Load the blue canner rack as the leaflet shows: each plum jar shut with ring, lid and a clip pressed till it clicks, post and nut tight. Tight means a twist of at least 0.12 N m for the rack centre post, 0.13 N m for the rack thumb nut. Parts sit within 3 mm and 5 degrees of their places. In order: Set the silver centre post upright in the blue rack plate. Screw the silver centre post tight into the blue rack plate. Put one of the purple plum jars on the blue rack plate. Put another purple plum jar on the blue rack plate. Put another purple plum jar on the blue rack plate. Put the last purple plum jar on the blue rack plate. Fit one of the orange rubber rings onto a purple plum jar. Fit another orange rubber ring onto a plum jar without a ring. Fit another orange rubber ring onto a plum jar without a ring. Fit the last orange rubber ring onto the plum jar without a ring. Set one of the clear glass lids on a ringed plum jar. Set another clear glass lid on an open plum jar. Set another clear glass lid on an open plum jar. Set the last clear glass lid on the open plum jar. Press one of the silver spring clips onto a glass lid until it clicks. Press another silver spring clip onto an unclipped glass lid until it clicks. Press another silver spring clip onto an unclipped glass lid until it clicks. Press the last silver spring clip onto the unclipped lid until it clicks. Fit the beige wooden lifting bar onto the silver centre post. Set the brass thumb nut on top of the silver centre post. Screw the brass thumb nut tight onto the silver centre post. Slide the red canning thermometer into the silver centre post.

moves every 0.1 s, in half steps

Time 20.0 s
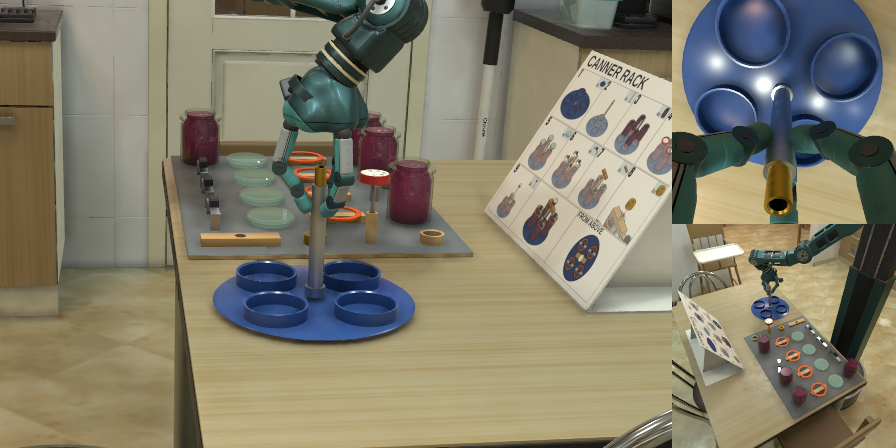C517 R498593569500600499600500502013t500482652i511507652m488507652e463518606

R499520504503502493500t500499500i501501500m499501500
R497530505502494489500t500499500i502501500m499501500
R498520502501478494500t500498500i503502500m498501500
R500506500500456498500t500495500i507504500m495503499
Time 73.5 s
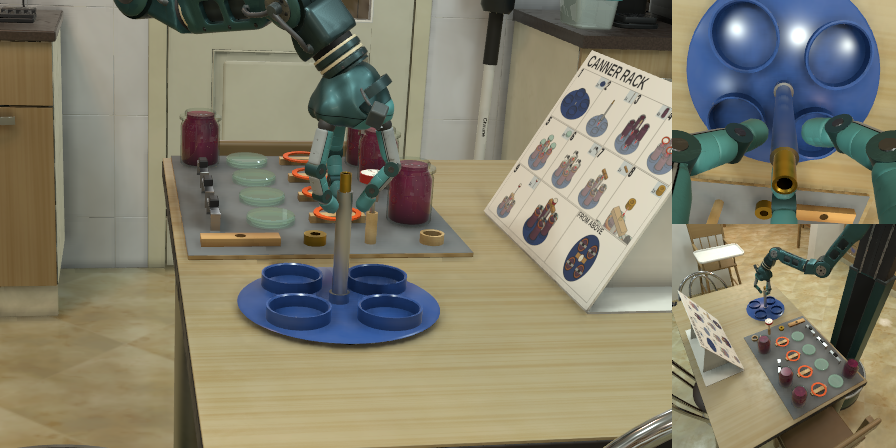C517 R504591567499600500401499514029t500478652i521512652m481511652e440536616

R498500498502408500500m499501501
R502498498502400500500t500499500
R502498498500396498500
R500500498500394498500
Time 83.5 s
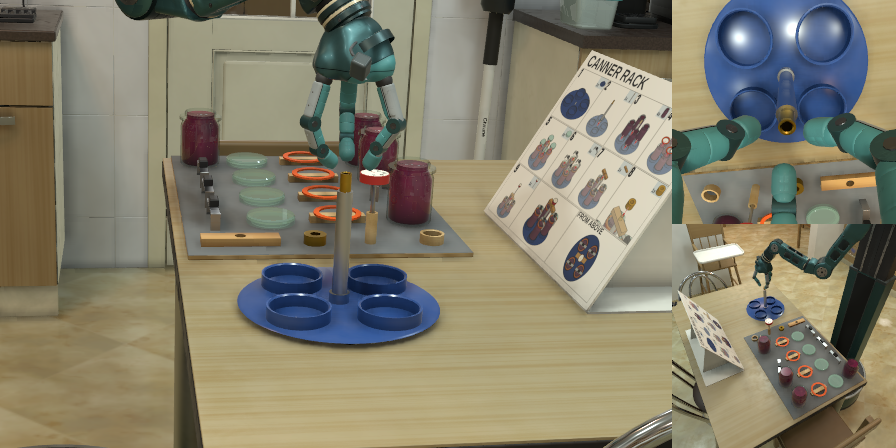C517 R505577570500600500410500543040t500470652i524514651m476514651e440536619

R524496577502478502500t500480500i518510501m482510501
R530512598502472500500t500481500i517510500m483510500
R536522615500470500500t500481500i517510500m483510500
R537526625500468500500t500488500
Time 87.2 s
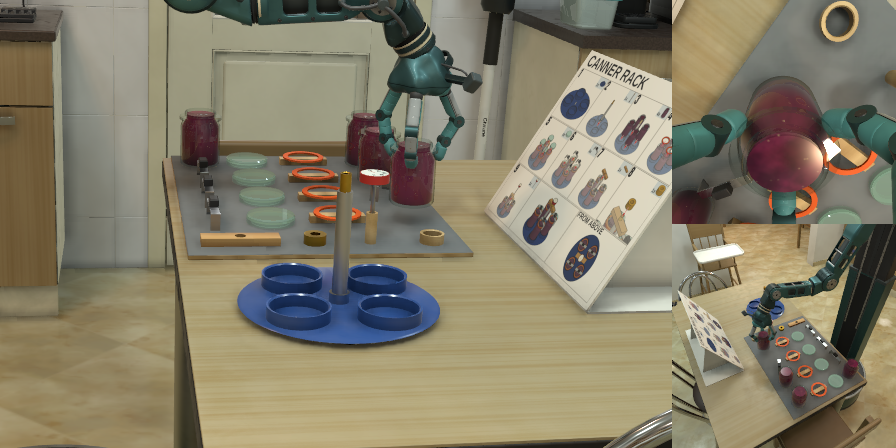C517 R532595651500600500406500467059t500463651i533519652m467519651e449536643

R518456454500512500500
R523476429500516500500
R524490408500520500500
R513496396500524500500
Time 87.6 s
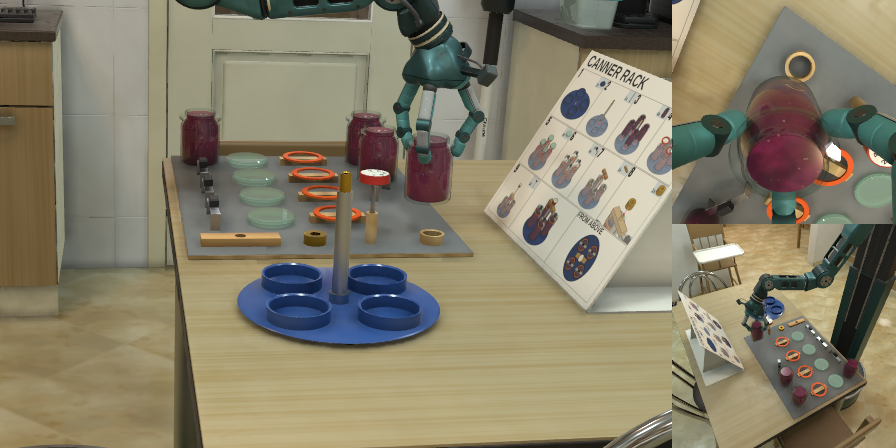C517 R536591635500600501402500480059t500463651i533519652m467519651e453534639

R500498392500526500500
R488498392500528500500
R478498394498528500500
R472496395498526498500
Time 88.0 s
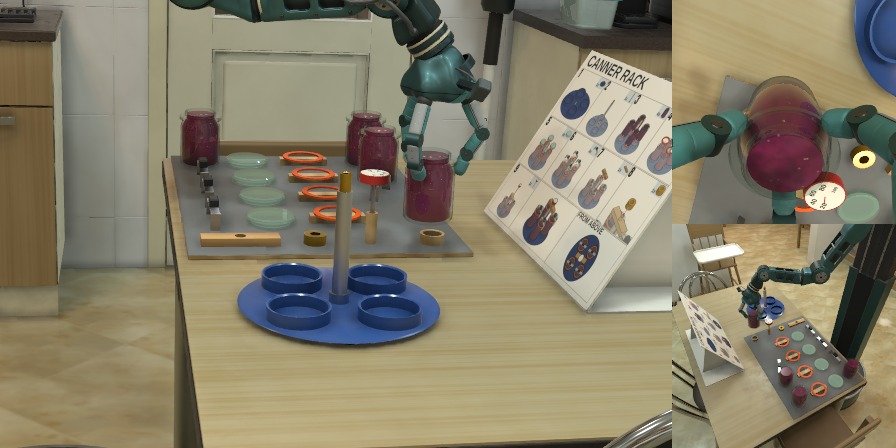C517 R534591612500600501400500500059t500463651i533519652m467519651e453533631

R469494396498526500500
R467494396500526500500
R467492396500526500500
R467488396498526500500
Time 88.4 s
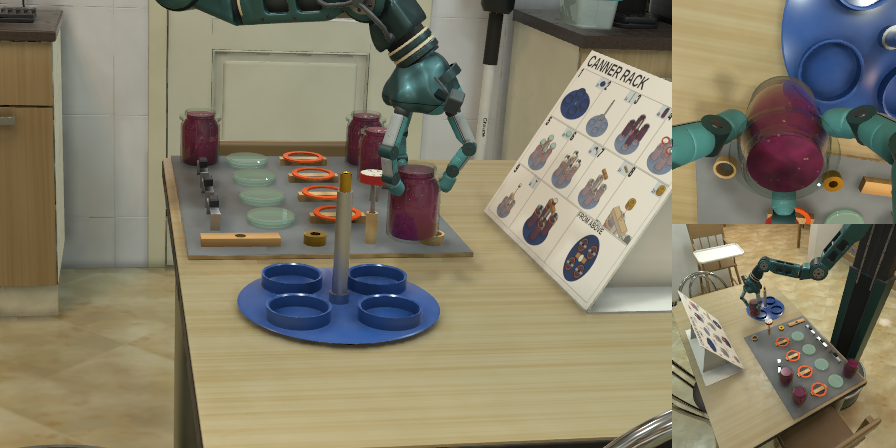C517 R526590589500600501402500520059t500463651i533519652m467519651e450533623

R471484396498526500500
R474488395498526500500
R479496396500526500500
R483506406500524500500
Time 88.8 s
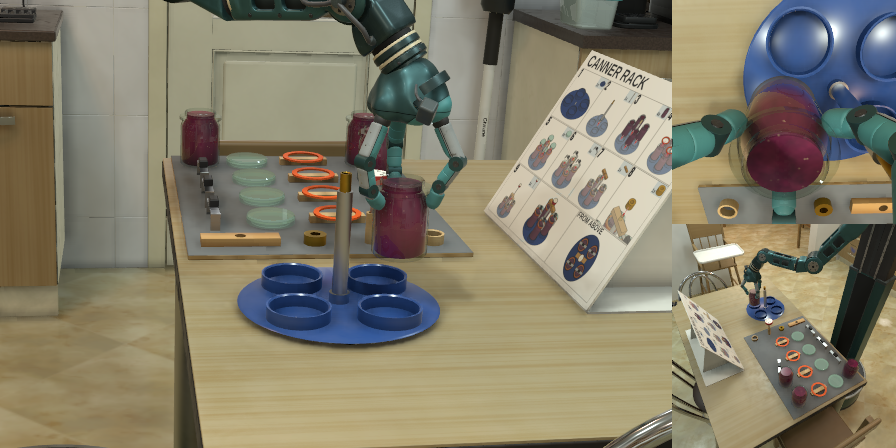C517 R521589567500600501408500538059t500463651i533519652m467519651e451530614

R485512419498520500500
R489512441498514500500
R495508462498510500500
R499502482
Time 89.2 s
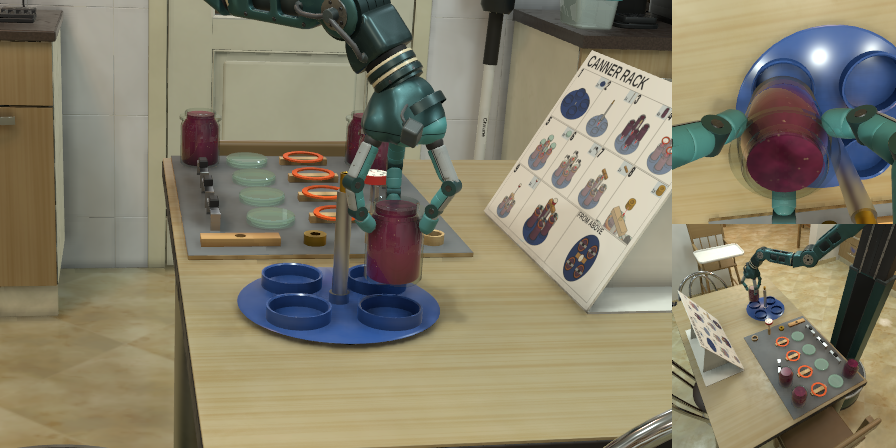C517 R519592555500600501412499548059t500463651i533519652m467519651e454524606

R499498496
hold
hold
hold
hold
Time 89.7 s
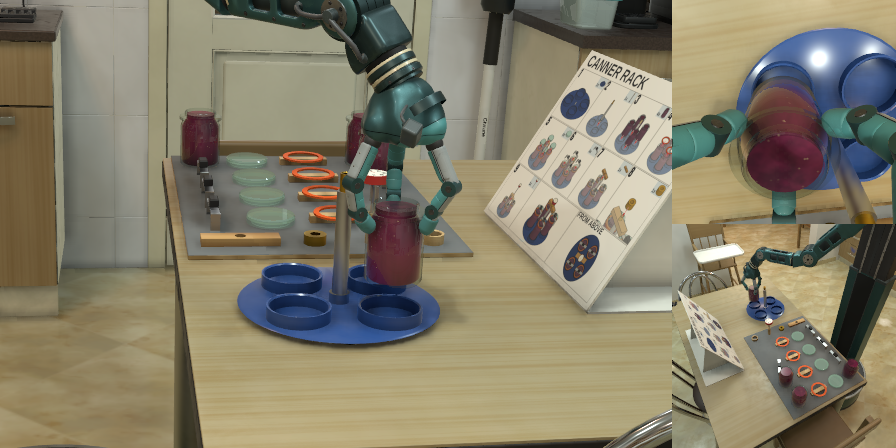C517 R519592555500600500412500547059t500463651i533519652m467519651e454524606

R500510502
R500524502
R500530502
R500528500500500498500
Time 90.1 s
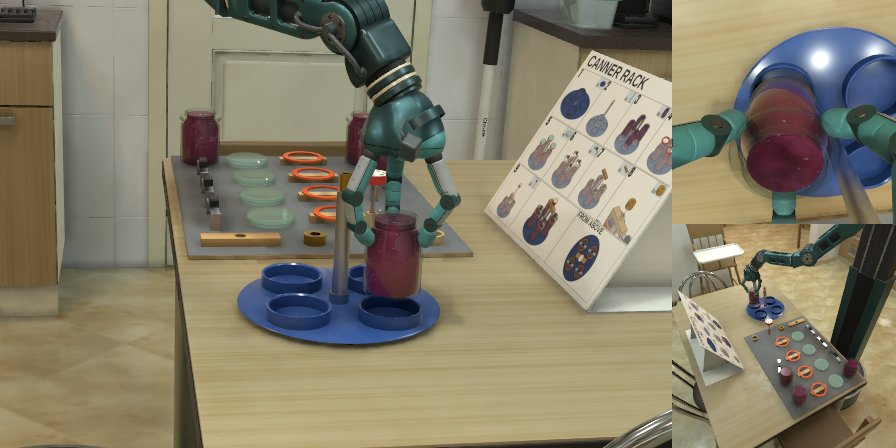C517 R519597555499600500412499547059t500463651i533519652m467519651e455523605

R500524500
R500520500
R500516500
R500514500
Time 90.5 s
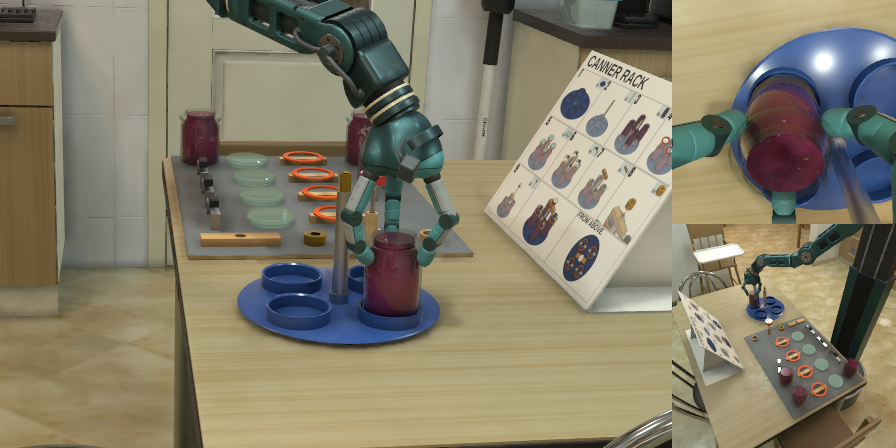C517 R520602555500600500412500547059t500463651i533519652m467519651e457521604

R500510500
R500508500
Rt500525491i465481482m535481483
hold
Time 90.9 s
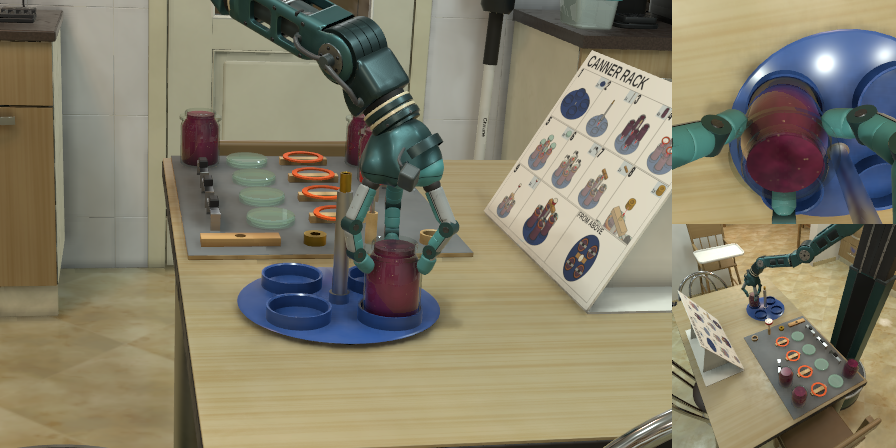C517 R520604555500600500412500547059t500463651i533519652m467519651e458520603

hold
R500502500t500519494i472485488m527485489
R498502500500502500500t500507499i490495498m510495498
R498502500500500500500t500499500i501500500m499500500
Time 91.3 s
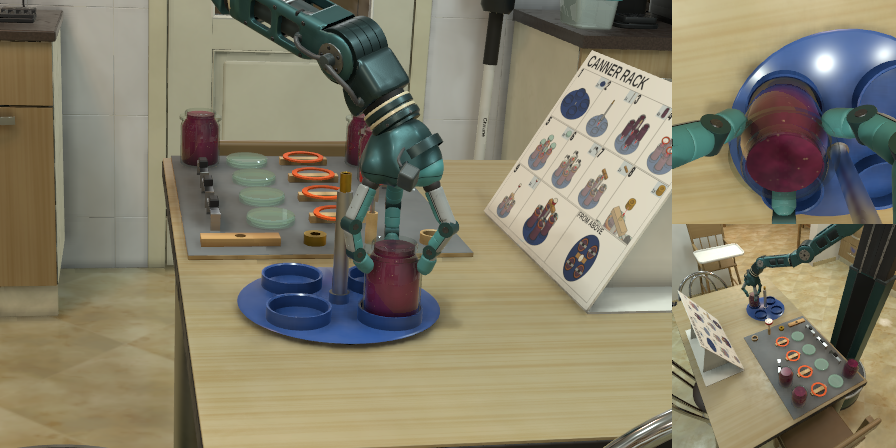C517 R520604555500600500412500548061t500462652i533519652m466520652e458520603

Rt500499500
Rt500499500i501501500m499501500
R500498502t500499500i501501500m499501500
R500482502t500495500i505503500m495503500
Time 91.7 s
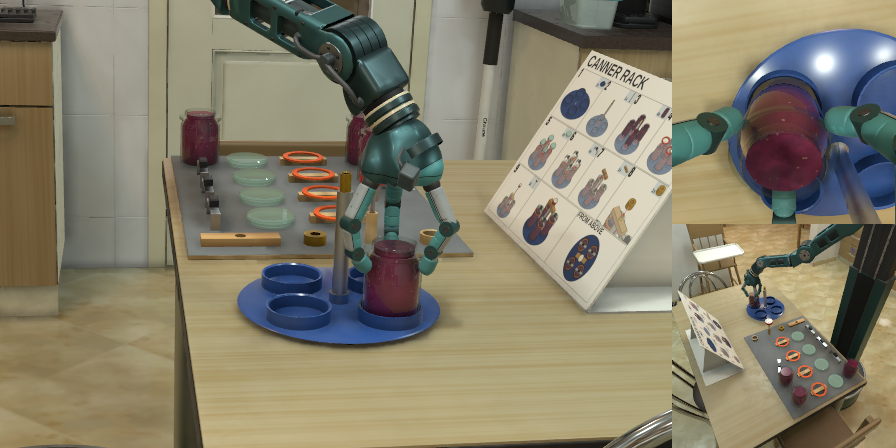C517 R520604555500600500412500547065t500459652i535520652m464521652e458520603

R500464502t500487500i512507500m489506500
R504448509500498500500t500479500i517510500m485509500
R506442521500494500500t500483500m487508500
R514454544500488500500t500492500i508504500m492504500
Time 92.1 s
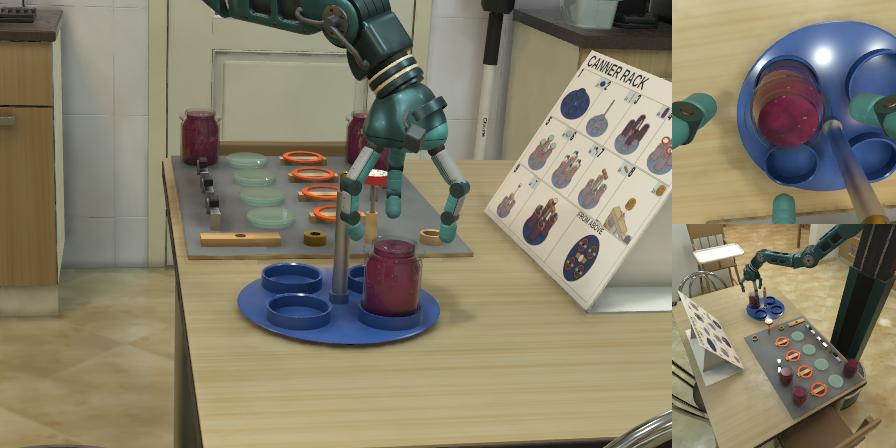C517 R521593558500600500410501545103t500439652i551530652m449529652e454525607

R525474571500484500500i502501500
R530488598500478500500
R532492616500472500500
R526494627500470502500
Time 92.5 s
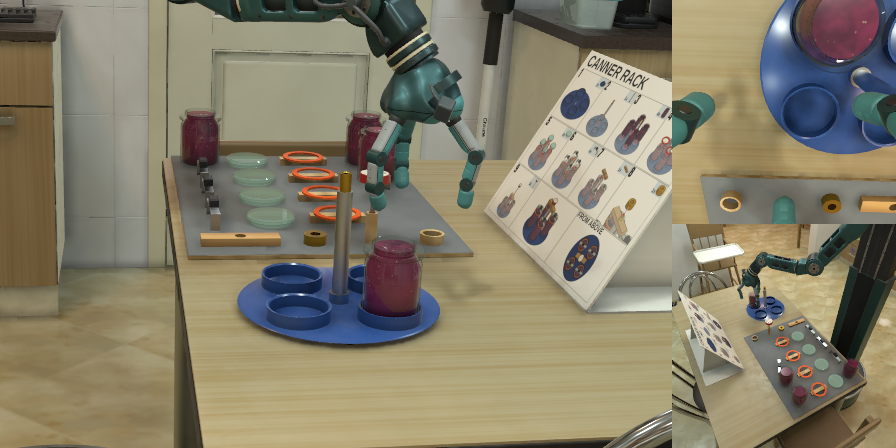C517 R527590580501600499404501528104t500439652i552530652m448530652e453530617

R517494633502468502500
R506496633502468500500
R498496635502468500500
R493498636502468500500
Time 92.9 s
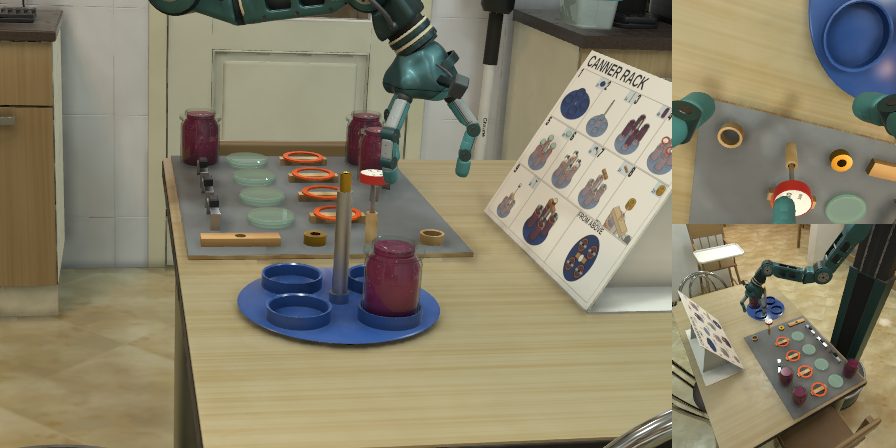C517 R528589609500600500400500504104t500439652i552530652m448530652e448536629

R488498634502468500500
R486500633502470500500
R484500633500470502500
R484502633500468502500
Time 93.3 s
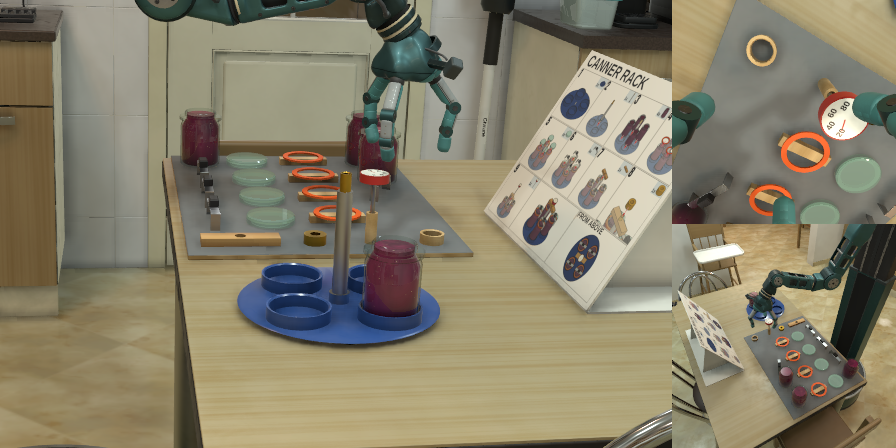C517 R525589638500600499402500481104t500439652i552530652m448530652e442539639

R486502633502468500500
R486504633502468500500
R488504632502468500500
R490504634502470500500
